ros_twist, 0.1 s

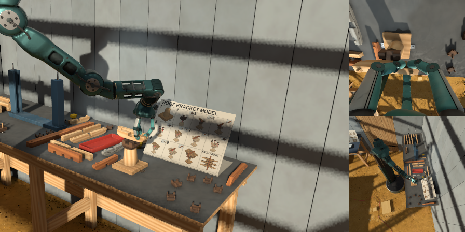R 561 135 169, -8 -3 -100, 30 -95 0, 16, tips 0 -12 149, 9 5 150, -22 13 152. Base. Camera 342 -1267 696, 24 93 -29, 97 -23 7

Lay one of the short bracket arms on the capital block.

twist: {linear: {x: 0.000, y: 0.003, z: -0.012}, angular: {x: 0.00, y: 0.00, z: 0.00}}
gripper: {position: 0.001}
thumb: {thumb_x: 0.000, thumb_y: 0.000, thumb_z: 0.000}
index: {index_x: 0.000, index_y: 0.000, index_z: 0.000}
middle: {middle_x: 0.000, middle_y: 0.000, middle_z: 0.000}
cmd_vel: {linear: {x: 0.000, y: 0.000}, angular: {z: 0.00}}
